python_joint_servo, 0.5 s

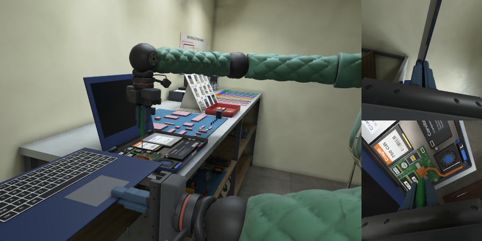R joints 89 0 -87 73 -92 92 0, 807 260 119, 0 0 -100, -95 31 0, 17. L joints 61 98 -92 123 -56 -39 48, 653 614 87, 100 0 0, 0 0 100, 3. Torso joints 593. Base. Camera 392 999 343, 35 -91 -23, -93 -37 6
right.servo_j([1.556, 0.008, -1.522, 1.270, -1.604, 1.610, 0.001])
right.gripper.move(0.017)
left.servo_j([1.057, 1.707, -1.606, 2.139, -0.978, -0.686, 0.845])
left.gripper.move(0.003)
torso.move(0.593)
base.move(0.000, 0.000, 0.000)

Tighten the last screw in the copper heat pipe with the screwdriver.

right.servo_j([1.566, -0.030, -1.537, 1.229, -1.596, 1.600, -1.099])
right.gripper.move(0.000)
left.servo_j([1.057, 1.705, -1.609, 2.138, -0.991, -0.696, 0.854])
left.gripper.move(0.000)
